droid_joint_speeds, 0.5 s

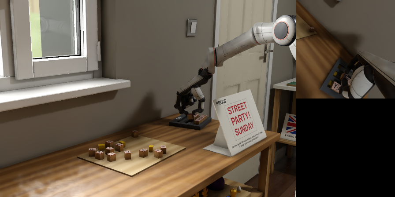R joints 36 36 77 9 53 -61, 668 -348 796, -15 3 -99, 99 -3 -16, 7, tips 25 47 155, 26 86 157, 9 64 89, -14 61 79, -31 59 72. Torso joints 349. Base. Camera 179 1162 1218, 42 -88 -21, -90 -43 1

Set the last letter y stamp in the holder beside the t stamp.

[0.01, 0.01, 0.04, 0.12, -0.09, -0.06, 1.00, 0.000, 0.000, 0.000, 0.000, 0.000, 0.000, 0.000, 0.000, 0.000, 0.000, 0.000, 0.000, 0.000, 0.000, 0.000, 0.000, 0.000, 0.000, 0.000]
